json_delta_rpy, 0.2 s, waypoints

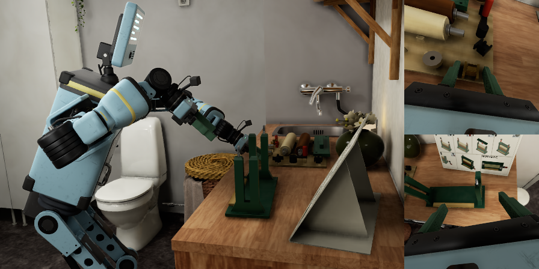R 464 -442 1140, 70 -6 -71, -8 -100 0, 110. L 710 58 911, 77 -30 -57, -36 -93 0, 48. Base. Camera 395 -1591 1381, 4 98 -21, 100 -5 -6

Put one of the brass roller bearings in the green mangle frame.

{"right": {"position": {"x": -0.2, "y": 0.7, "z": 0.3}, "rotation": {"roll": 0.1, "pitch": 0.1, "yaw": 0.3}}, "left": {"position": {"x": 0.0, "y": 0.4, "z": 0.2}, "grip": 0.25}}
